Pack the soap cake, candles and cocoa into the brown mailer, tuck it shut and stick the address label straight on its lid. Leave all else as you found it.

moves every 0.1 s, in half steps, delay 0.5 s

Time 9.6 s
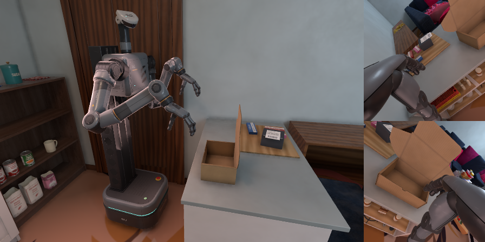C522 R498595458500600500595500468096t517487622i529606624m506607625r482607621e395588468 L513580570500600499405500531096t517513622i529394623m506393625r482393621e448604605

hold
B500500497
B501500490
B503500478
R499500498 B505500467
L501500497 B506500457
B507500448
R497500499 L499500498 B508500441
R497500499 B509499434
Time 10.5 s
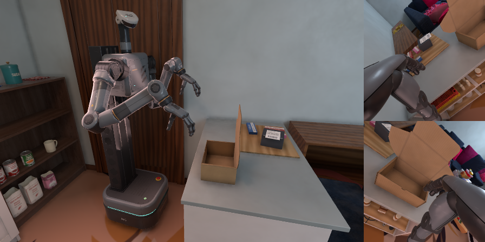C522 R497595457500600500594500467096t517487622i529606624m506607625r482607621e394588468 L513580569500600499405500533096t517513622i529394623m506393625r482393621e449604605

R499500498 L499500498 B510499429
R499500498 B511499424
B511499421
B511499419
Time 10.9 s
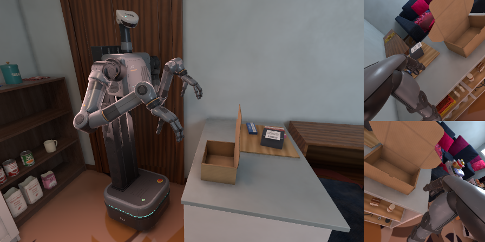C522 R482595444500600500589500454096t517487622i529606623m506607625r482607621e384588469 L514580553500600499411500545096t517513622i529394623m506393625r482393621e455604598

B511499418
B511499420
B511499422
B510499427
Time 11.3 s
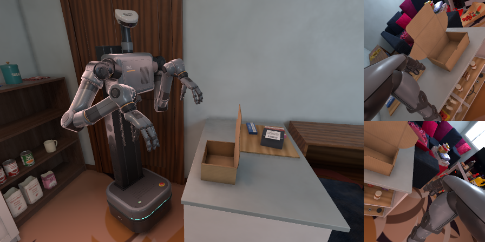C522 R457595428500600500577500436096t517487622i529606623m506607625r482607621e366588473 L511580527500600499423500563096t517513622i529394623m506393625r482393621e462604585

B509499433
B508499439
B507499447
B506499456
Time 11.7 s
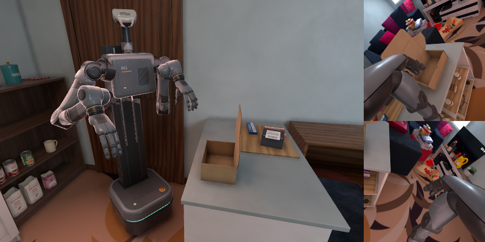C522 R424595418500600500560500420096t517487622i529606623m506607625r482607621e348588483 L501580501500600499440500580096t517513622i529394623m506393625r482393621e468604569

R503500501 B505499466
B504500476
L504500502 B502500487
R503498501
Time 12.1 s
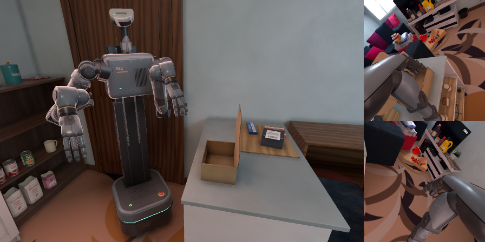C522 R397595415500600500543500410096t517487622i529606623m506607625r482607621e334588495 L488580482500600499457500590096t517513622i529394623m506393625r482393621e469604554

R503498501
hold
hold
hold
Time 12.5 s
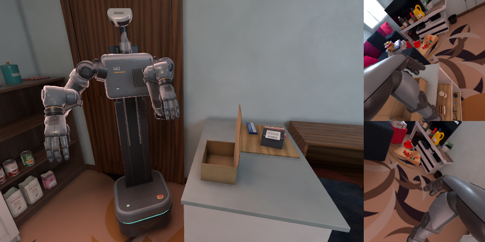C522 R384595415500600500534500406096t517487622i529606623m506607625r482607621e328588502 L481580473500600500466500594096t517513622i529394623m506393625r482393621e469604546

R497498495493480500500t500504501i500496501m500496500r500496500 L512500482t500496501i500504501m500504500r500505500e518498488
R496496491484462498500t500509502i499491501m500490500r501490500 L527500465t500491502i499509501m500510500r501510500e542496477
R495496489482454498500t500510501i499489501m500488500r501488500 L547504454500498500500t500490501i499511501m500512500r501512500e561494476
R494498487483454499500t500512501i499488500m500488500r501489500 L562510456498494501500i499505500m500510500r500505500e575494486
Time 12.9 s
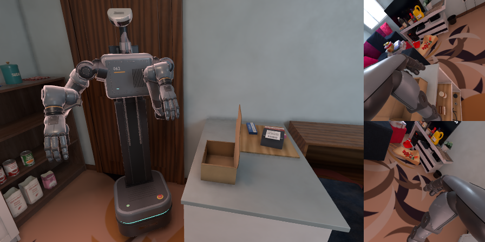C522 R384595416500600500534500406096t517487622i529606623m506607625r482607621e328588502 L481580473499600499466500594096t517513622i529394623m506393625r482393621e469604545

R494496487481454501500t500512500i499488500m500488500r501488500 L576514480497490499500t500495500i500505500m500505500r500505500e585496515
R494496487480454499500t500511500i499489500m500488500r501488500 L587520512497488499500i500502500m500501500e587498548
R493494490482454498500t500511500i499488500m500488500r501488500 L595526545496486501500t500488501i499508501m500503500e557504578
R493496490482454498500t500510500i500495500m500495500r500495500 L600530568496484501500t500497500i500501500m500501500
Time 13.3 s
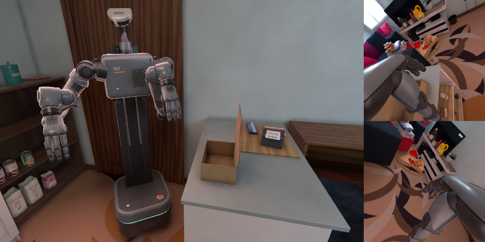C522 R384595414502600493550493414090t517493623i528599625m506600625r483600621e326587504 L485580468500600500466500594090t517507623i528401625m506400625r483400621e473603543

R492496488482454498500t500503500i500495500m500495500r500495500 L600532578497484499500t500501500
R491498487482454498500t500502500 L598536581499482498500
R493496486483454499500m500499500 L596536583499482498500e455510566
R493496486483454499500t500511499i500494499m500497499e506494472 L593536585499482498500e428512533
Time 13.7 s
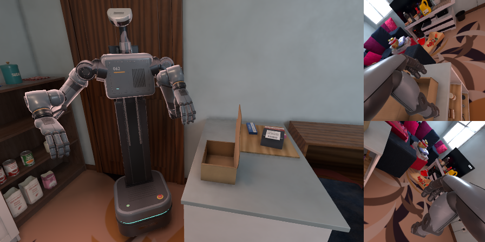C522 R382594411507598480576482438061t517507624i527584625m506585625r484585621e322585507 L502584466500600499459501591077t517500624i528407625m506407625r483407621e490602545

R493498486483454499500t500500499i500499500m500499500e510496469 L591538589499482498500e443506533
R493498486482454498500t500508499i500496500m500497500 L590538591501482497500e492492575
R493496486482454498500t500497500i500503500m500501500 L592536590501480497500e523478603
R494494487481454501500m500501500 L594538591500480500500e517476587
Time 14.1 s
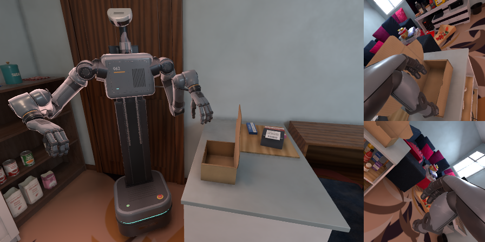C522 R381593408516594471592475470049t517513624i526578625m506579625r485579621e319582505 L523591483500600497448503585074t517499624i528408625m506408625r483407621e492604565

R493496486481454501500m500501500 L594538586500482500500e507480560
R492498484483454499500 L593538582502482499500e505486540
R492498484483454499500 L596540578502482499500e514486532
R492498484483454499500 L599540576502480499500e523484528
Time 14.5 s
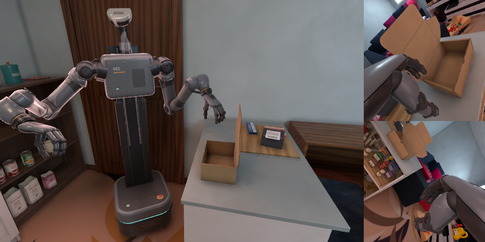C522 R380592404528589465596472506040t517519623i526575625m506577624r485578621e321580499 L543599502502600496437504578075t517499624i528408625m506408625r483407621e482605576

R493496486483454499500 L602540576503480501500
R494496484483454499500 L602540574501482502500
R493496483483454499500e517458450 L603542568501484502500
R493496483483454499500e508444451 L602544566503484501500
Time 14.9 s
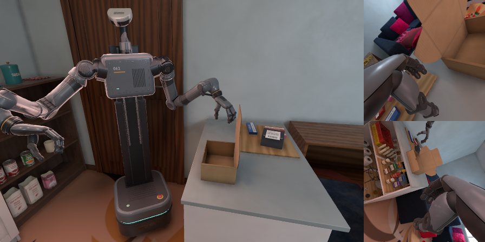C522 R379591401541584465587475542045t517516623i526578624m506578624r485578621e324577489 L563607521502600497427504569075t517499624i528408625m506408625r483407621e486600590

R492496484481454501500e509440453 L598544564503484501500
R492496484481454501500e519442453 L589546558501486502500
R493494483483456499500e527444453 L567546542502490499500
R493496483483458499500e532452457 L540540524502494499500
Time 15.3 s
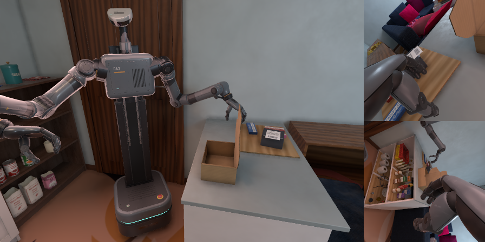C522 R378590398553579470567482572045t517516623i526578624m506578624r485578621e329572478 L585615537501600498419502558075t517499624i528408625m506408625r483407621e492597594

R494498487488474501500e522472476 L516524509502496499500
hold
R498500501
hold
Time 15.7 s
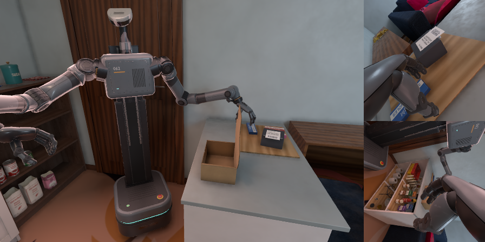C522 R376589395562575480538494592045t517516623i526578624m506578624r485578621e332560468 L606625551499600499413500549075t517499624i528408625m506408625r483407621e502594593

hold
hold
L501502497
hold
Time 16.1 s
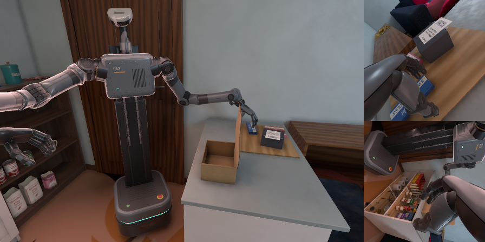C522 R376589393565574485523500597045t517516623i526578624m506578624r485578621e337553462 L609629553500600500412500547075t517499624i528408625m506408625r483407621e505594591

hold
hold
B504500503
B514500513
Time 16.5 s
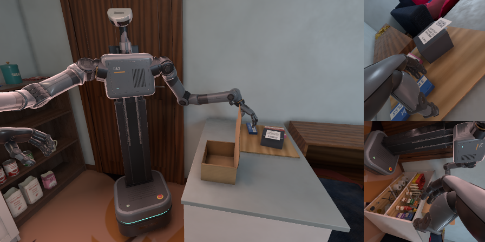C522 R376588393565574484523500597045t517516623i526578624m506578624r485578621e336553462 L609629553500600500412500547075t517499624i528408625m506408625r483407621e505594591

B528501527
R507504493 L505504497 B541502541
L505506497 B552502549
R508504494 B558503552
B560503554
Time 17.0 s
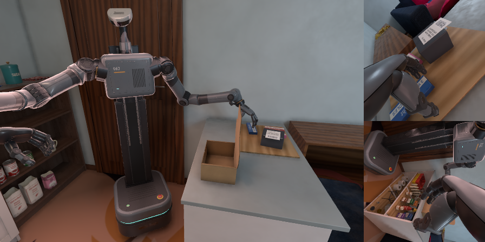C522 R376588393565574484523500597045t517516623i526578624m506578624r485578621e337553462 L609629553500600500412500547075t517499624i528408625m506408625r483407621e505594591

L499500503 B556503552
B549502543
B537501533
L498496501 B524501520
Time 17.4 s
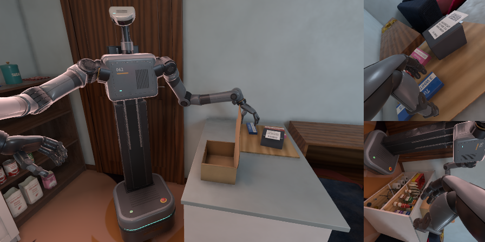C522 R401588375567574491513500599045t517516623i526578624m506578624r485578621e354553439 L615629559500600500407500537075t517499624i528408625m506408625r483407621e507594585

R492496506 B510500508
L497496502
R491496504
R497498499
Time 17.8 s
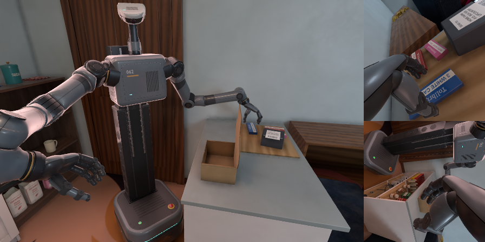C522 R440589352567574502497500600045t517516623i526578624m506578624r485578621e383553409 L623630567500600501403500522075t517499624i528408625m506408625r483407621e512594577

hold
hold
hold
hold
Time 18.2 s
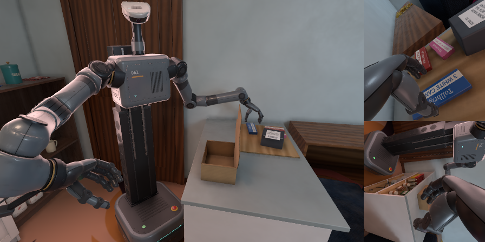C522 R450589347567574505493500600045t517516623i526578624m506578624r485578621e391553402 L625629569500600500402500519075t517499624i528408625m506408625r483407621e514594575

L496516501
L493532497
L493542497500502500500
L496540498t500499500i500502500m500503500r500503500
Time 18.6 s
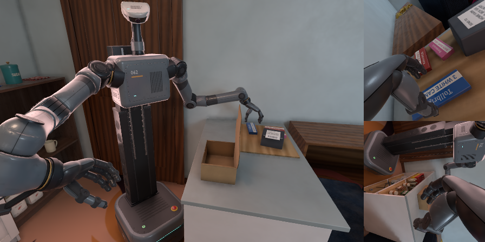C522 R449589347567574504494500600045t517516623i526578624m506578624r485578621e391553402 L625629569500600500402500519075t517499624i528408625m506408625r483407621e514594575

L497534499t500493500i499508500m500508500r501508500
L499526498t500489500i499512500m500512500r501512500
L499516498t500490500i499512500m500512500r501512500
L501508497t500490500i500501500m500503500r501506500
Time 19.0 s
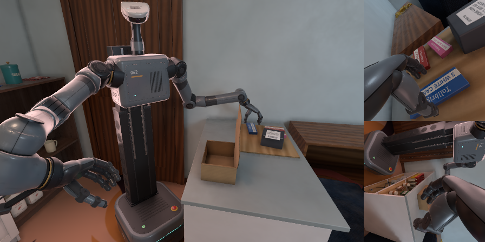C522 R449588348567574504494500600045t517516623i526578624m506578624r485578621e391553402 L624633569500600500402500519075t517499624i528408625m506408625r483407621e513594574

R497500499 Lt500501500i500499500r500504500
Lt500494500i500503500m500500499r500501500
Lt501486498i499509499m500504499r500503500
Lt501481498i499511499m500505499
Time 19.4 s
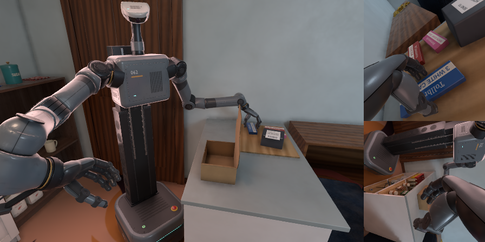C522 R449588348567574504494500600045t517516623i526578624m506578624r485578621e391553402 L624640569500600500402500520062t517493624i527415625m506415625r484415621e512595573

hold
Lt501479497i499514498m500509499r500504499
hold
hold
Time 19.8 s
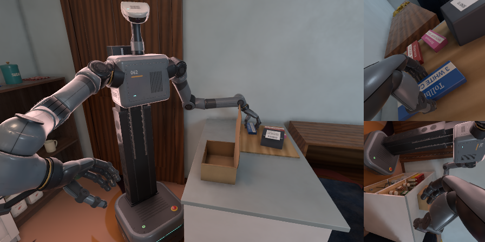C522 R449589347567574504494500600045t517516623i526578624m506578624r485578621e391553402 L624641568500600500402500520054t517489624i527419625m506419624r484420621e512596572

hold
L498500501
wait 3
L497478499
L492454496501500502500
L474436483506498508500
L453430469508496516500
L429432451513496523500
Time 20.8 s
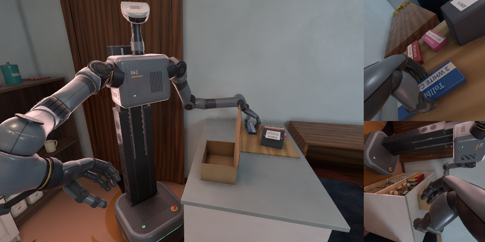C522 R449589347567574504494500600045t517516623i526578624m506578624r485578621e391553402 L624641568500600500402500520049t517487624i526421625m506421624r485421621e512596572

R500500500 L414438440516496528500
L404444432518494531500
L403446430519494533500
L402448429521494534500
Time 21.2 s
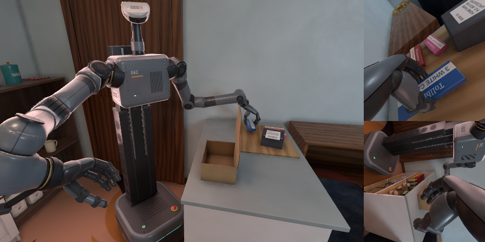C522 R449588348567574504494500600045t517516623i526578624m506578624r485578621e391553402 L620631566496600503402495519049t517488624i526422625m506421624r485421621e511595574

L404450429519496533500e527498489
L417456437516496528500e541456550
L427462445514496524500e565398608
L428468447513494523500e581366607
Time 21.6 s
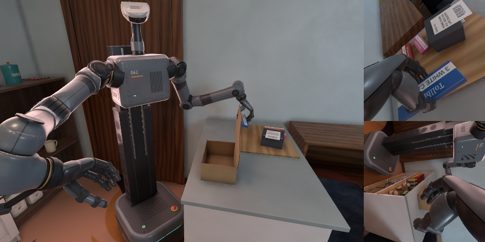C522 R449588348567574504494500600045t517516623i526578624m506578624r485578621e391553402 L600619553477596514404475513049t517488624i526422625m506421624r485421621e509595575

L418470432514494524500e597360565
L410470416514496524500e603374518
L413474402512496521500e605390478
L423482395508498512500e603394453
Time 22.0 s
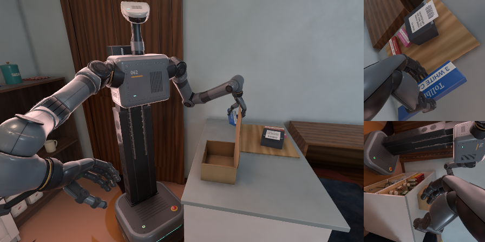C522 R449589347567574504494500600045t517516623i526578624m506578624r485578621e391553402 L581609539457587524411455505049t517488624i526422625m506421624r485421621e514592577

L442494395500500500500e594398435
L455504397494502492500e574436424
L467514390488504482500e555498417
L475524380481506472500e542538412
